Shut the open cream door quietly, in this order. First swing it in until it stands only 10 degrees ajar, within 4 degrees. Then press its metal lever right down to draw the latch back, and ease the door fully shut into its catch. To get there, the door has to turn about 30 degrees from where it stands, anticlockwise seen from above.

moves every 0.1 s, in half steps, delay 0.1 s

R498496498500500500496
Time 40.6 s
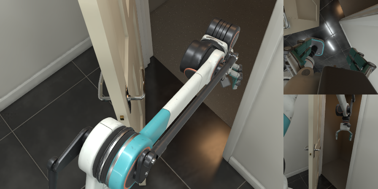C562 R535764399500600500600500491120e474658305

R494498491500500498500
R490498477501500496486
R479500457501498492500
R465502435500496486485
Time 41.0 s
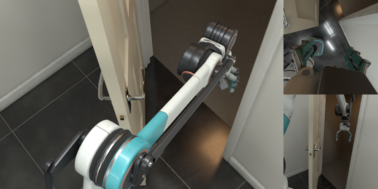C562 R534764396502600500600498491106e473657303

R448504422501496480500
R433508418500496478483
R422512424500496478500
R416514433500496478485
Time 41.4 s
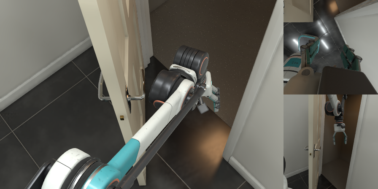C562 R522766379517598501598483495080e462650289

R411514440500496478500
R410516448501496480490
R405518455501494480500
R402518462499494480500
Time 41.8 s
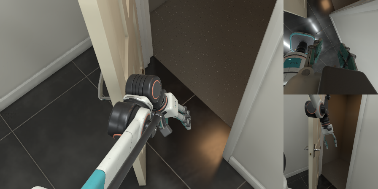C562 R502770367535594503594465498060e452647274

R400520470499496480500
R399522479501496480500
R397522489501496480500
R396522495499496482500
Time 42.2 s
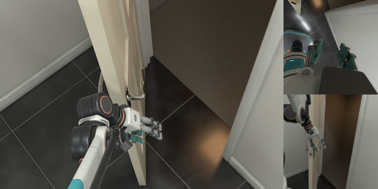C562 R479775361551586505586449501060e450647270

R395522506499496482500
R397522513499496480500
R399522525499496480500
R400522535499496482500
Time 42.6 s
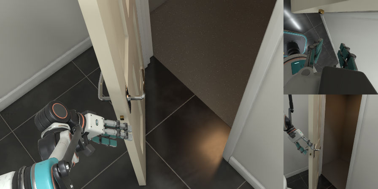C562 R456780363564576507576435504060e443649285

R406522544499496482500
R412522554501498480500
R420520566501498480500
R428518575499496480500
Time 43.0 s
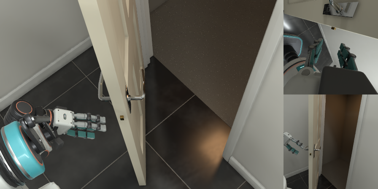C562 R438784372574566509566425505060e427657305

R437516584499496480500
R446514588501496480500
R457510594500494478500
R466508597502494477500
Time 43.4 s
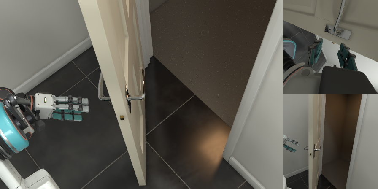C562 R422789394585551512551414507060e412672322

R474506596503494479500
R483504592501494482500
R492502572502496486500
R500500547500498490500
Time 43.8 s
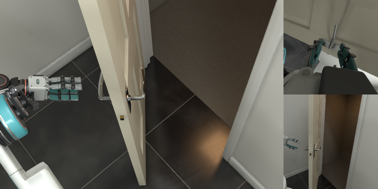C562 R416790415592537515536407509060e404687335

R502498522501498496500
R503496506
hold
R502496498500498500500
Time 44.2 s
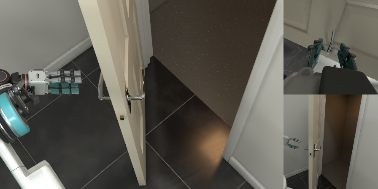C562 R416791420593534515533406508060e403692339

hold
R502498498
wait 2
R503494495
hold
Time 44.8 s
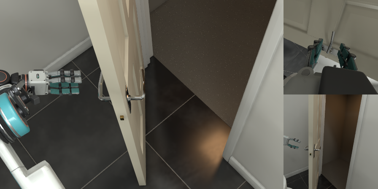C562 R416791420593534516533406509060e403692339

hold
hold
R510500498
R520502501
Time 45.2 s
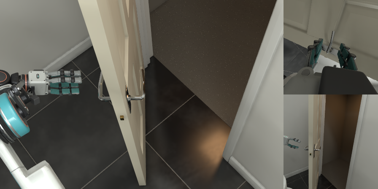C562 R416790419593534516533406509060e403692338

R535506504
R548512506
R562516508
R570518508
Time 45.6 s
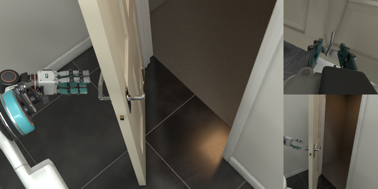C562 R425793421593534516533406508060e406692340

R566516509
R554512507500500500460
R535508502500500500460
R522504500500500500460
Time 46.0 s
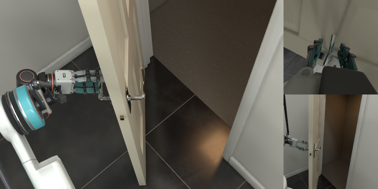C562 R438797423593534516533406509060e412693344

R510498500500500500460
R504496499500500500464
hold
hold
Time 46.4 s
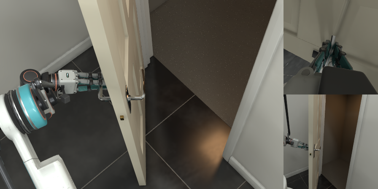C562 R440797423593534516533406508016e413693345

hold
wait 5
R508496497
R515496495498496500500
R534496494498494500500
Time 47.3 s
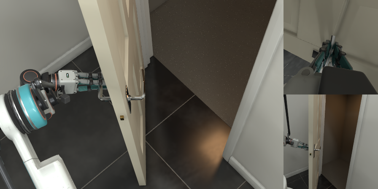C562 R440797423593534516533406508016e413693345

R548496494498492500500
R566496495498490500500
R578496495498488500500
R591496499498486500500
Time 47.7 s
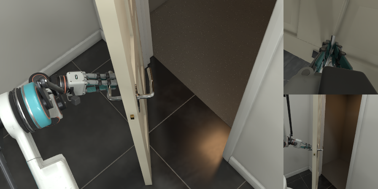C562 R449797423591534522532406510015e418690345

R595496500498486500500
R598496504498486500500
R596496506498484500500
R597496510498484500500
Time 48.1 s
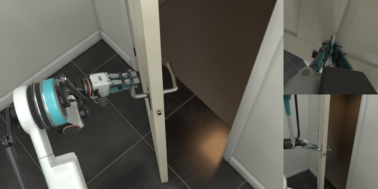C562 R467797424588534532531406513015e429686345

R595496512498486500500
R596496514498486500500
R594496518498484498500
R595496520500484498500
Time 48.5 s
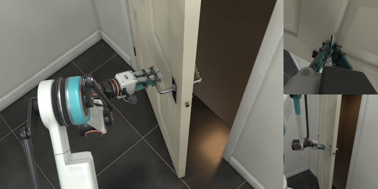C562 R491797427582534545529406518015e443683345

R591496523498486498500
R585496524498488500500
R577496521498488500500
R562496518500490498500
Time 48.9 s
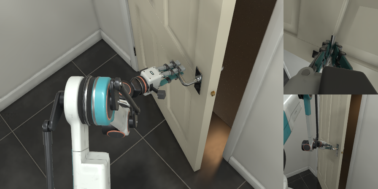C562 R511797434576534555527406521016e457683345

R547496512500492498500
R532496507
R518496501498498498500
R508496497
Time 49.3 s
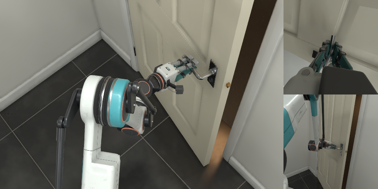C562 R522797438572534560525406523016e465684345

hold
R503496493
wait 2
R503500493493500497500
R503504493486500492500
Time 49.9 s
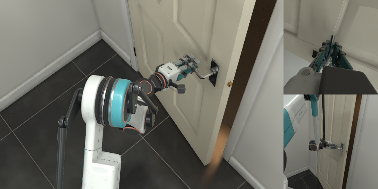C562 R522797439572534560525406523016e466684345

R503512491478500488500
R505516491471500483500
R506518489466500481500
R506520489464500482500
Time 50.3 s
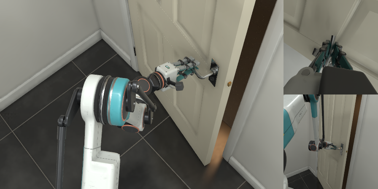C562 R522801438575536555516409538016e465686346

R508520486464500482500
R508518486466500481500
R509518484466500481500
R511518482464502482500
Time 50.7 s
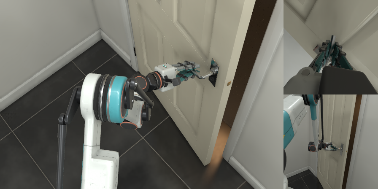C562 R523805437580537546504419558016e463690350

R511516480464502482500
R511514480466500481500
R511510482473500486500
R509506484480502491500
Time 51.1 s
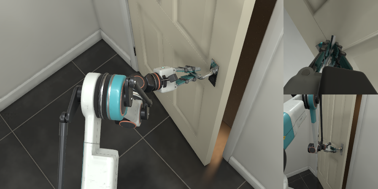C562 R524809435585536538494434575016e462694353

hold
hold
hold
R516504489489500496500
R521504492
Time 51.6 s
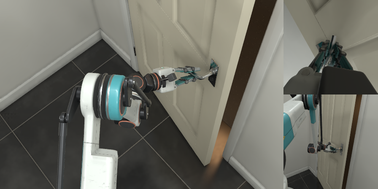C562 R524809435586535537493436576017e462695354

R532504499488498498500
R541504503488496498500
R550504508489494498500
R555504511489494496500
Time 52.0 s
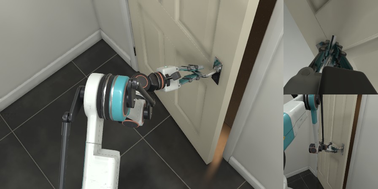C562 R528809437585535540491436576017e465696354

R557504513489494496500
R557504513489494496500
R553504513489494498500
R551504512491494497500
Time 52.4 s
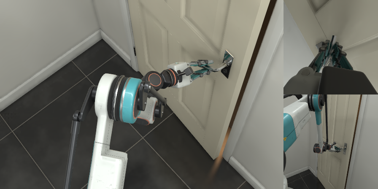C562 R538809442582535546485436576017e472697353

R544504509491496495500
R539504505491498495500
R533504501491498495500
R528504499
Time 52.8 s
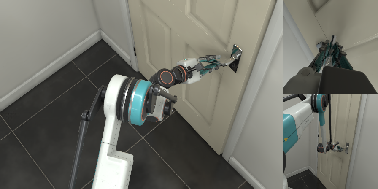C562 R545809447579535550481436575017e476699353

R526504496489500496500
R526504496489500496500
R526504496489500496500
R526504496491500495500
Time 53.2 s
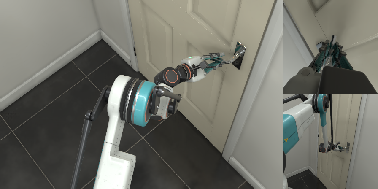C562 R548809449578535552480436574017e478700352

R524504496491500495500
R524504496
hold
hold
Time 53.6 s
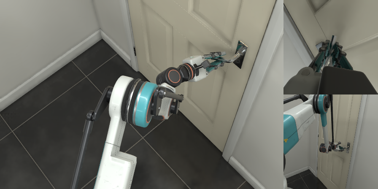C562 R550809450577535553479435573017e479700352

R521504494489500494500
R521504494
hold
hold
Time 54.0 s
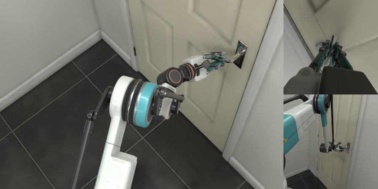C562 R550809450577535553479436573016e480700352

R519500495494504499500
R518498497501504504500
R512490500508502509500
R509484503517500515500
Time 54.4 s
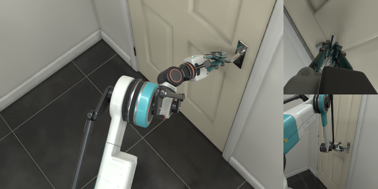C562 R550809450576537553481434573015e480700352

R507480505523500518500
R507478505524502520500
R509476503524502520500
R509476503524502520500
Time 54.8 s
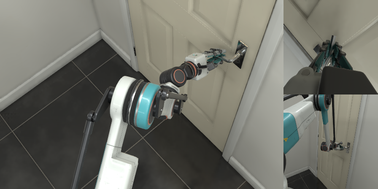C562 R549806452570538560492420559015e481696349

R511476502524502520500
R510476500524502520500
R510476500524502520500
R512476498521500519500
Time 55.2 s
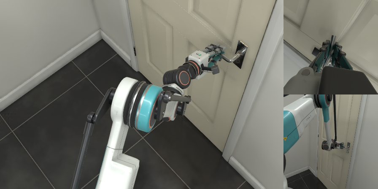C562 R548801453564537568508409542015e482692346

R512482498516500513500
R511486496510502509500
R507492493
R500494490502504500500
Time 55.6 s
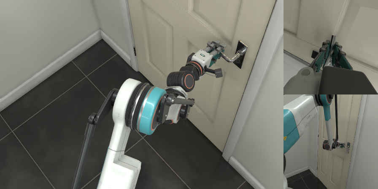C562 R548798454559535573520406529015e483690344

R496494487
R493494483502504500500
R493494485500504500500
hold
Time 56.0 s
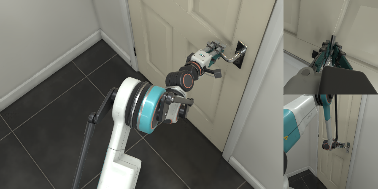C562 R547798453560534572520406528015e482689344

hold
R493494485502500500521
hold
hold
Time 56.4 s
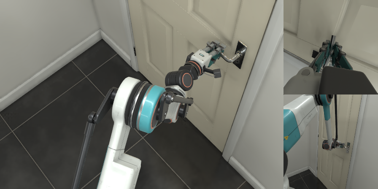C562 R547798453561535572520406528016e482689344

hold
R498500502500500500522
R492494491
R482486477
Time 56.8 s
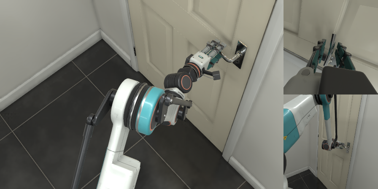C562 R546797451561534572520406528049e482689343

R464476455
R449468440
R442464433
R445468436
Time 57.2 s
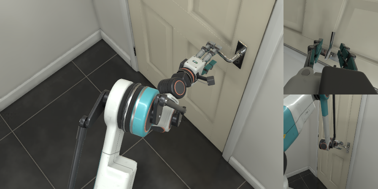C562 R539793443561534572520406527060e478682339

R459476452
R475484472
R490492488
R497496494
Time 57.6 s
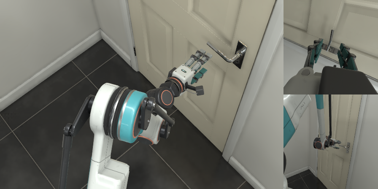C562 R530788432561534572520406527060e473675334

hold
R500496498
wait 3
R498498498
hold
hold
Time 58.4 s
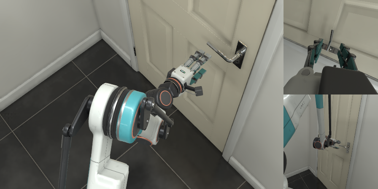C562 R530788432561534572520406528060e473675333

hold
hold
hold
hold
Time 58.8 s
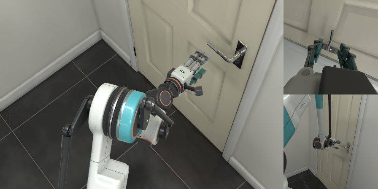C562 R529788432561534572520406528060e473675334

hold
hold
